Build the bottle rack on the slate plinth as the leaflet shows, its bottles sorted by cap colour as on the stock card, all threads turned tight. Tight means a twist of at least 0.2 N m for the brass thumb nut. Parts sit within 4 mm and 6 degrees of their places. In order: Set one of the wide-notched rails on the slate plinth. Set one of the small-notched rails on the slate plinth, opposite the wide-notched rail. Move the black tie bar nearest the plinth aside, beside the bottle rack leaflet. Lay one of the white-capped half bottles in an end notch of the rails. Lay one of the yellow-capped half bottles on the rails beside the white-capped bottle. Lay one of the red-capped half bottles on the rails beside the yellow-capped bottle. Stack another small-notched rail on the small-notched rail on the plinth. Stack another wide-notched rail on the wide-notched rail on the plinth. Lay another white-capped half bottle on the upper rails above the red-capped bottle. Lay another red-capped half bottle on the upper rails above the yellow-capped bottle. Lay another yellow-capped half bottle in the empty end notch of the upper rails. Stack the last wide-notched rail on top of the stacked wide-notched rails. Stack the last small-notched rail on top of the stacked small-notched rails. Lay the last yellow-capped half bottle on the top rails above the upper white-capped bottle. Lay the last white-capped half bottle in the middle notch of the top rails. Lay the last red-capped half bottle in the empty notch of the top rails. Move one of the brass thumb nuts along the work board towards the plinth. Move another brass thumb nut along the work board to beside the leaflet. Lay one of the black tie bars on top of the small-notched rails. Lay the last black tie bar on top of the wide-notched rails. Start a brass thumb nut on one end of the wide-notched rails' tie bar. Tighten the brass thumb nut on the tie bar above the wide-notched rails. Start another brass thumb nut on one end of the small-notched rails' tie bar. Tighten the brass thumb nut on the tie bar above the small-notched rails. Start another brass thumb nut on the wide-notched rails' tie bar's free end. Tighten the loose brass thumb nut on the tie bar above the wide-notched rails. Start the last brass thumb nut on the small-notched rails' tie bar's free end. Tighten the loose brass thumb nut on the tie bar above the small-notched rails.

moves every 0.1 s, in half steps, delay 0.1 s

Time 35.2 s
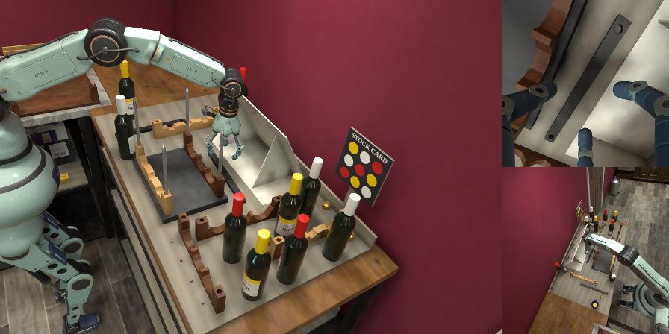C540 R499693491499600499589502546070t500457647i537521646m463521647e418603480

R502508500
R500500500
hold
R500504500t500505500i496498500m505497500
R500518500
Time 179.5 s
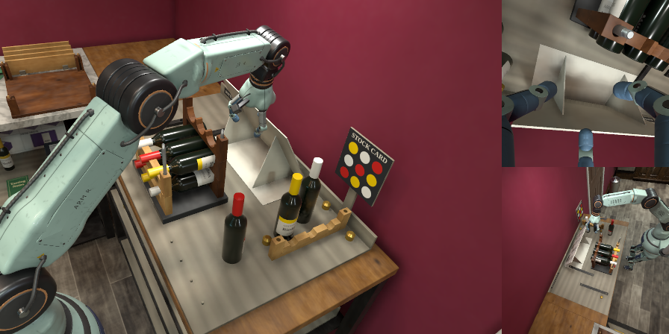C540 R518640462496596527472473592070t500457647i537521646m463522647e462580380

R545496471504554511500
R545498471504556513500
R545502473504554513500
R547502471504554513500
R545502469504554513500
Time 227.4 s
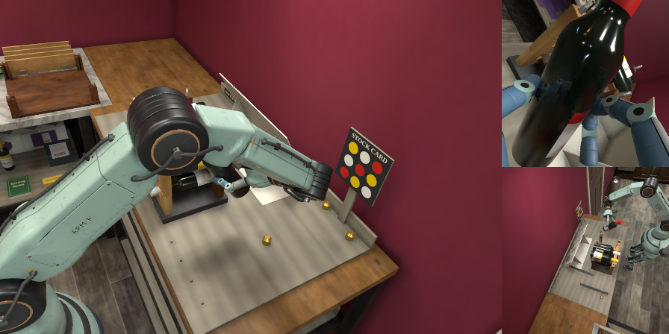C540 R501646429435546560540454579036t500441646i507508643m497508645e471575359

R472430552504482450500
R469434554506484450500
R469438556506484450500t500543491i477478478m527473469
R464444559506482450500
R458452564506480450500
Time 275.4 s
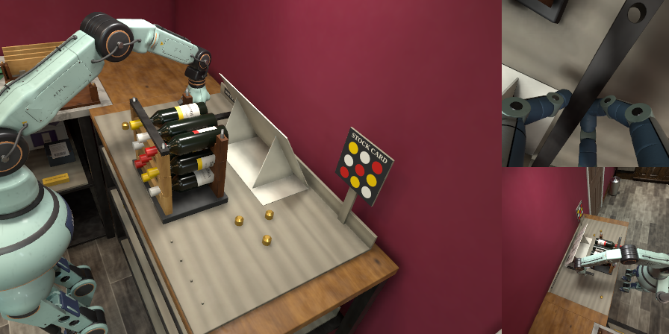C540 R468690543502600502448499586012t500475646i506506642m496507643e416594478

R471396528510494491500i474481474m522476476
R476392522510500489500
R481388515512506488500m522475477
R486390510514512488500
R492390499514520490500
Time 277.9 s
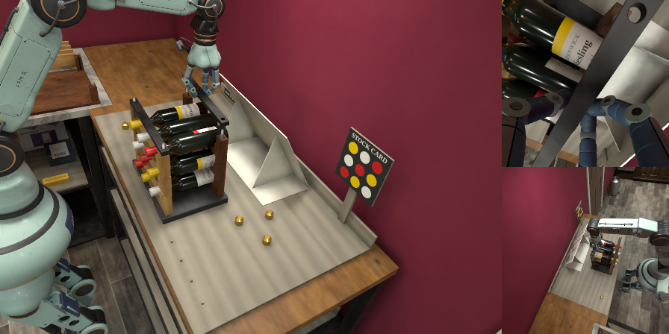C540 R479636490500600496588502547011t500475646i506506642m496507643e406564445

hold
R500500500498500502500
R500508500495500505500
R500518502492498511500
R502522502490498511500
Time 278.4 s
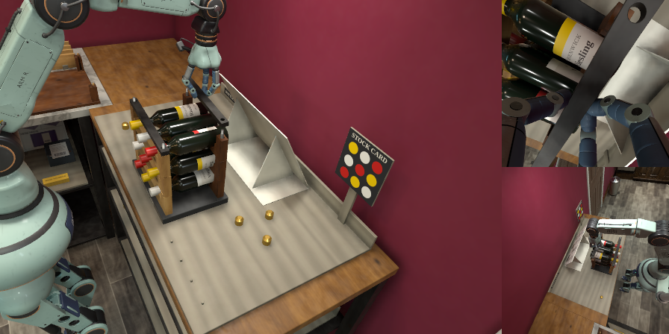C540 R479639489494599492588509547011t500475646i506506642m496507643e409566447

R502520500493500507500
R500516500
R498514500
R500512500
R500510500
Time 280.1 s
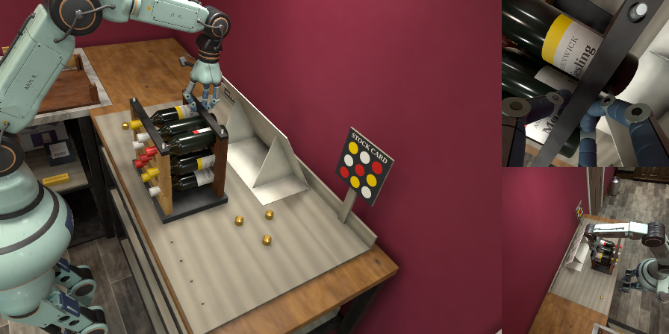C540 R479649490492599490588512547012t500475646i506506642m496507643e412569449

Rt500499500i501500500m499500500
R500496500t500497500i502501500m498501500
R502496500t500496500i504502500m496502500
R502494500t500484500i520510503m478511502
R500492500t500483499i521510503m475511502
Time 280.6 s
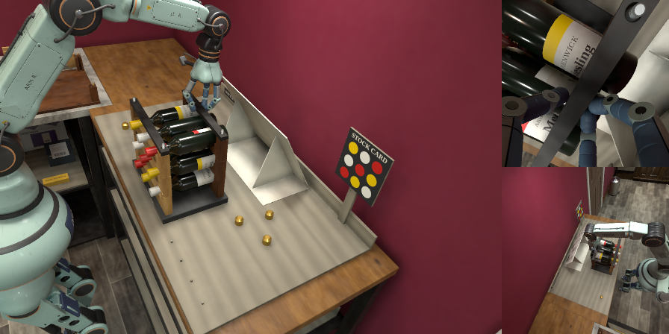C540 R479648490492599490588512547028t500466647i513510644m488511644e412569449

R502476502t500492500i518508503m480508502
R504460503t500503500i510504501
R513446494m496501501
R524442480496498499500
R544460453494492501500
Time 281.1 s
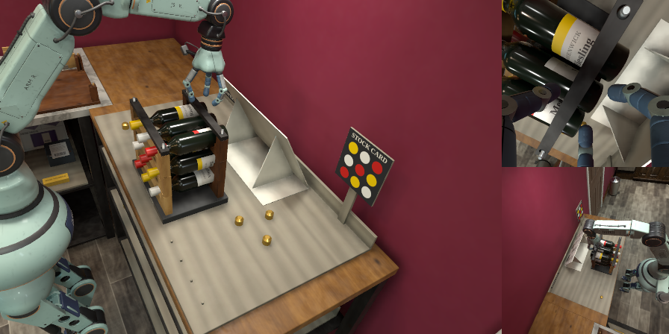C540 R482637488493599489587512547059t500461647i532518646m468519647e413569449

R561484429494484501500m499500500
R569498416493474503500
R569504412493466503500
R567512416495462505500
R567522416499458506500
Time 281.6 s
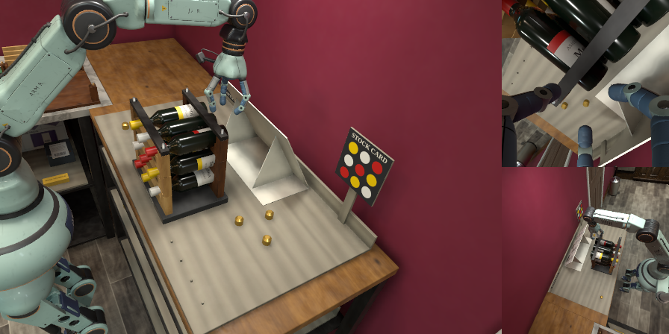C540 R500636466493598482572517567059t500462647i532519646m467519647e423576444

R566540420503454509500
R563554425504452511500
R558568435508452512500
R550576442512450512500
R547582449512448510500
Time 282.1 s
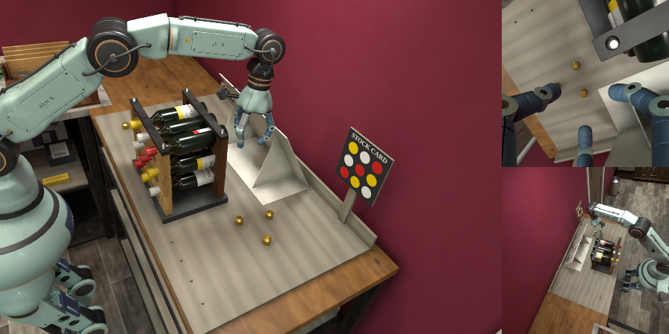C540 R516651447490598485534518592059t500462647i532519646m467519647e437588436

R546588457515448509500
R544590469515448505500
R546590479516448501500
R547592488517446497500
R548592494515450492500
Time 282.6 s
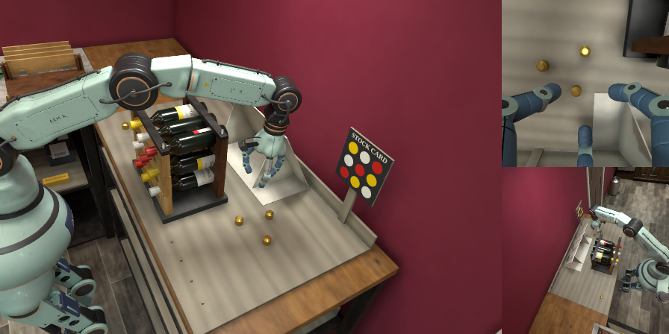C540 R529678440492600495481503598059t500462647i532519646m467519647e448604431

R547592500512456490500
R544590503508464487500
R530578503504478488500
R516560501501490492500
R506532501
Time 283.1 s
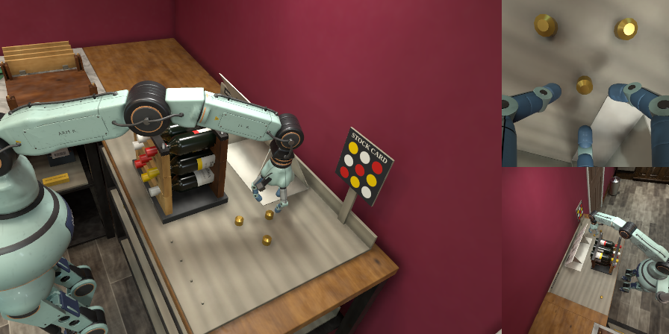C540 R537697440500600499459501591059t500462647i532519646m467519647e453618430

hold
Ri501500500
hold
R500502500t500506500i495497500m506497500
R500514500t500512500i490495500m511494500
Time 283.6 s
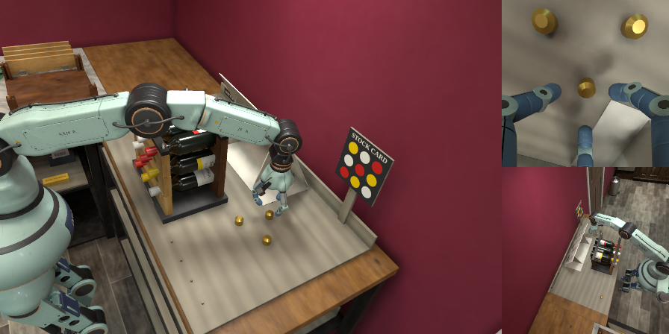C540 R538699440501600499459501591057t500463647i532518646m468518647e453618430

R500528500t500512500i490495500m511494500
R498536502t500512500i490494500m511494500
R498536502500502500500t500511500i490494500m507496500
R498534500t500508497i490494496m511494495
R500530500t500504500i497498500m504498500
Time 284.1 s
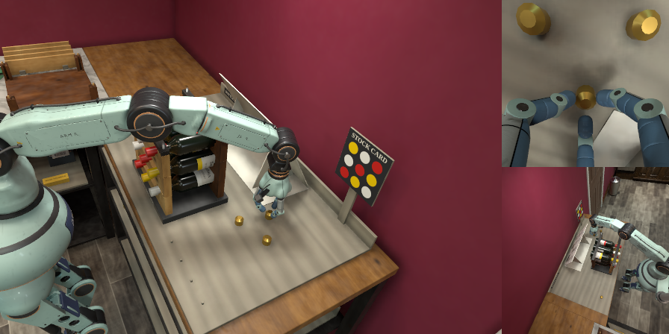C540 R537707440500600499460501592021t500482646i516509646m484509646e454622430

R502522500t500506498i493496497m508496497
R500522500t500504499i495498499m504497499
hold
hold
R500522500
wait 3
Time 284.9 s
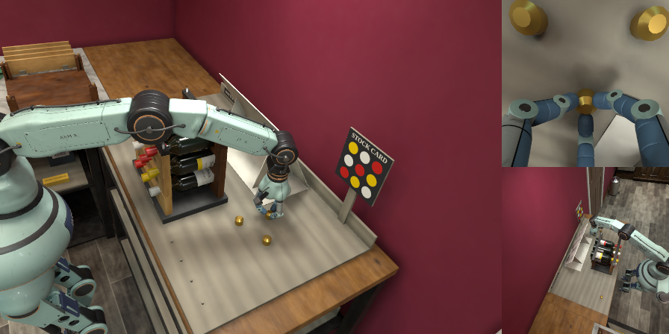C540 R537708440501600499460501592018t500483645i515509645m486509645e454623430

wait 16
R500496500
R496470501500498502500
R485438508501492506500m505497498
R467414517501486508500t500503499i497498498m504498498
R455412527499474508500t500503499i496498498m504498498
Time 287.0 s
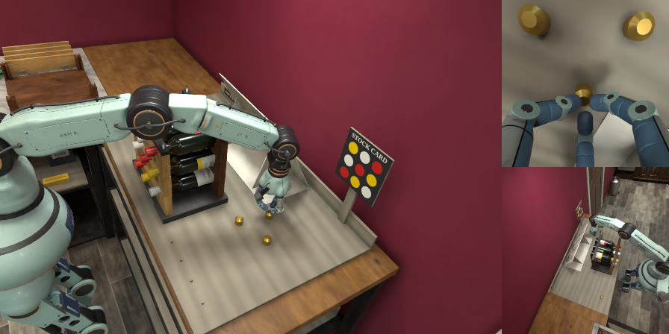C540 R535699441498600500457499590010t500486644i511507644m489506644e451614431

R457430527499472508500t500501500i498499500m501499500
R477466514499484506500t500509495i488493493m512493493
Rt500497502i503502503m497502503
Rt500503499i495497498m505498498
R505504497500498500500t500485503i515509504m485509504
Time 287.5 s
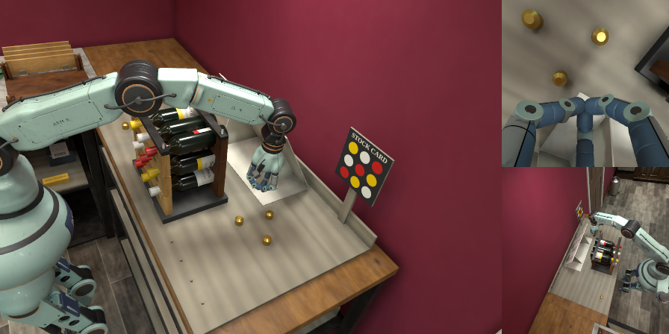C540 R528687445494600498444498583003t500489644i508505643m492504643e448606433

R516514489502494498500t500474502i524514503m475514503
R530526479503492494500t500475502i524514503m476514503
R541534474501490492500t500486501
R538538478501490492500
R524540488501494494500
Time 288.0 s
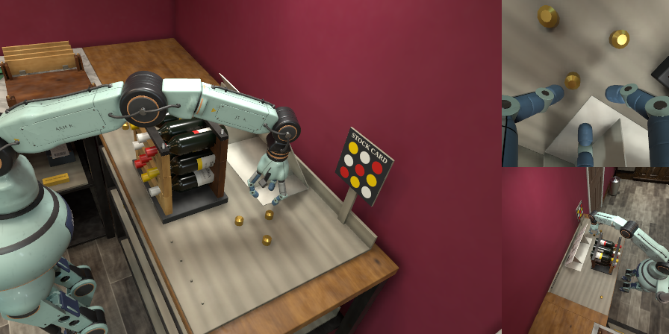C540 R536694441498600500438499578058t500463646i532519646m468518646e452616430

R509532495
R500518498
hold
hold
R502514500500500498500t500502500i498499500m502499500
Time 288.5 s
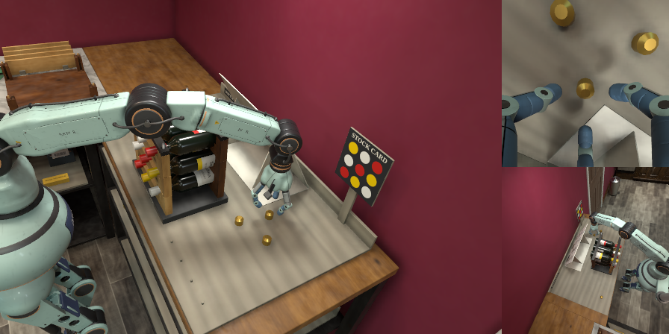C540 R537699440500600500437500578059t500462647i533519646m467519646e453618430

R500530502t500512500i490494500m510494500
R500538502t500512500
R500536500t500512500i490494500m510494500
R500532500t500511500i490494500m510494500
R500530500t500505498i494497498m505497498
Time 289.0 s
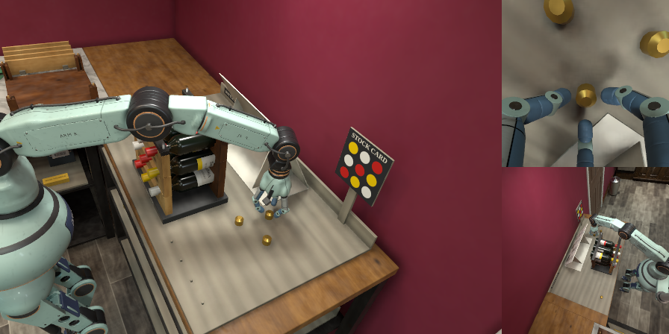C540 R537706440501600500437500578033t500477647i522513647m478512647e454621430

R500522500t500515493i481489490m518490490
R500518500t500504499i496497499m504498499
Rt500514494i483490491m517491492
R498512500498500500500t500524487i470483479m530484480
Rt500530481i464479470m536480471
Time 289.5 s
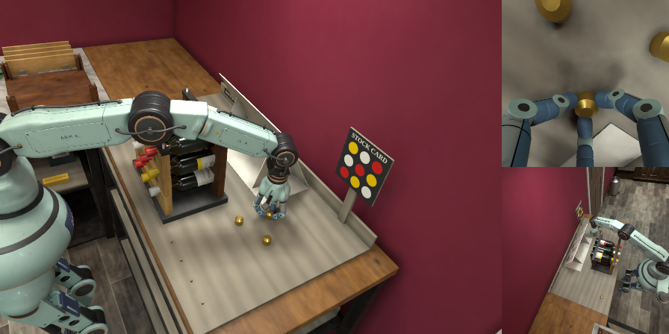C540 R538710440501600500437501578021t500483645i517510645m483509645e454623430

Rt500528482
Ri465480471m535482472
Rt500527483i466480473m534483474
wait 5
R500484500
R498456502
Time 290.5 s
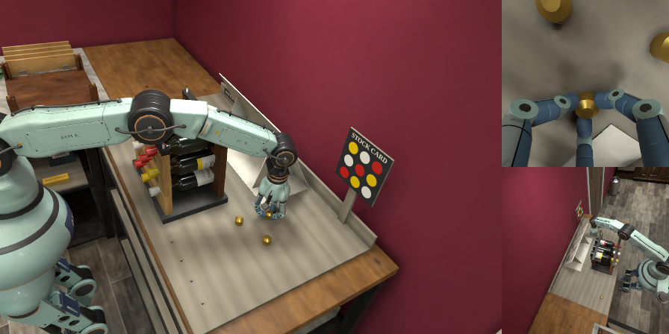C540 R537708440501600499437501578019t500484645i517510645m484508645e454622430

R487424508501496504500t500524486i468481476m532485477
R469412517503492509500t500519490i474485483m526489484
R457408529503486509500t500521488i471483480m529487481
R451410536501480508500t500524486i468482476m531485478
R454412545499476504500t500526484i465480473m534483475
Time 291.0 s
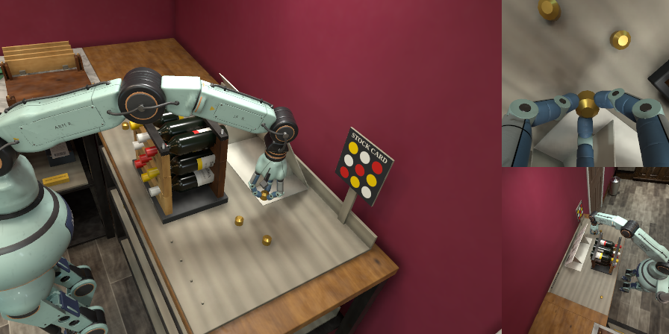C540 R528685447495600500428497569020t500484645i517509645m484509645e448605432

R461414554500472498500i465481473
R465414563501470494500m533484475
R469420566499472492500i466481474
R470424570500470490500t500524485i467481475m533484476
R466426571500470490500
